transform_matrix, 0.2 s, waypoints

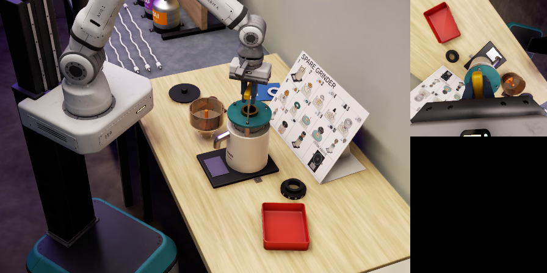R 511 208 307, 1 0 -100, -96 -29 -1, 16. Base. Camera 1201 -1017 1343, -43 63 -64, 82 57 0
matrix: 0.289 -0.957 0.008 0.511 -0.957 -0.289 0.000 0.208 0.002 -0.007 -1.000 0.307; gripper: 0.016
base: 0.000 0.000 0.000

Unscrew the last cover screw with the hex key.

matrix: -0.389 -0.921 0.003 0.509 -0.921 0.389 0.000 0.208 -0.001 -0.003 -1.000 0.304; gripper: 0.001
